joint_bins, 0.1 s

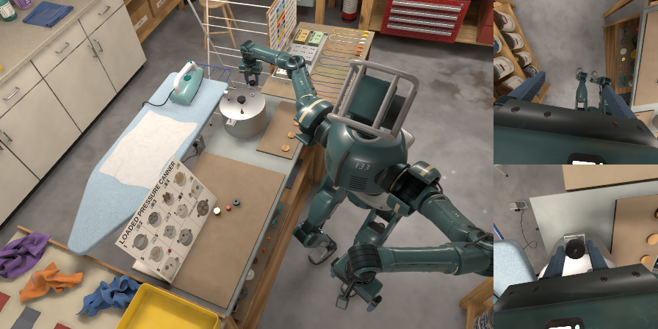R joints 89 129 -98 47 -83 84 -115, -108 -782 166, -1 0 -100, -54 84 1, 41. L joints 138 49 -116 91 -60 102 -142, 440 288 422, -1 0 -100, 0 -100 0, 110. Torso joints 388. Base. Camera 773 409 1409, -33 -51 -79, -76 65 -11

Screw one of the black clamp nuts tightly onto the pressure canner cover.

128 129 132 129 125 130 85 96 129 127 128 126 129 129 127 255 125 128 128 128
